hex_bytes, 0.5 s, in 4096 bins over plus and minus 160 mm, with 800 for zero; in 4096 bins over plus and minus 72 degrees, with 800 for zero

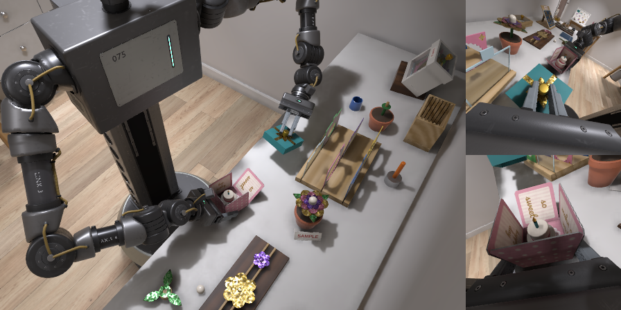R -26 990 559, 67 57 48, 58 0 -81, 91. L 179 892 776, -38 42 -82, -92 -16 35, 20. Camera 1806, 0 80 60, 100 0 0

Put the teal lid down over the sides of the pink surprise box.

80080080080080080030EB0A9D3DD276A8AB7DAD6F
